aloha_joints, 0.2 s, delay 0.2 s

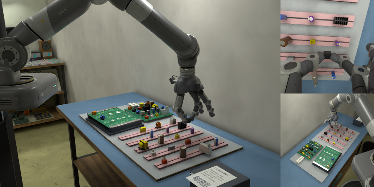R joints -17 50 -14 82 1 56 -52, 704 90 903, 3 2 -100, 82 56 4, 12, tips 0 -19 175, 30 98 175, 0 17 177, -30 100 174. Torso joints 801. Base. Camera 580 -985 1301, -6 96 -27, 100 5 -3
[-0.300, 0.875, -0.252, 1.432, 0.021, 0.973, -0.906, 0.08, 0.000, -0.019, 0.175, 0.030, 0.098, 0.175, 0.000, 0.017, 0.177, -0.030, 0.100, 0.174, 0.801, 0.000, 0.000, 0.000]

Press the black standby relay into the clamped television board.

[-0.421, 0.700, -0.246, 1.772, 0.075, 0.776, -0.798, 0.00, 0.000, 0.003, 0.165, 0.030, 0.095, 0.176, 0.000, -0.018, 0.159, -0.030, 0.095, 0.176, 0.800, 0.000, 0.000, 0.000]
